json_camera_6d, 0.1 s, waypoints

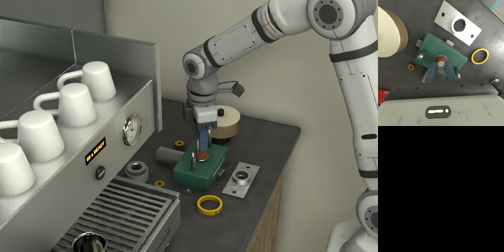R 32 42 1366, 1 84 54, 22 53 -82, 21. Base. Camera 864, 0 -84 -54
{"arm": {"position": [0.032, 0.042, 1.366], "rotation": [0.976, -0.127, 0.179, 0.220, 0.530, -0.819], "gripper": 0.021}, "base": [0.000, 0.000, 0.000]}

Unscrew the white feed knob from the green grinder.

{"arm": {"position": [0.031, 0.042, 1.366], "rotation": [0.733, -0.374, 0.569, 0.681, 0.393, -0.618], "gripper": 0.011}, "base": [-0.001, 0.000, 0.001]}
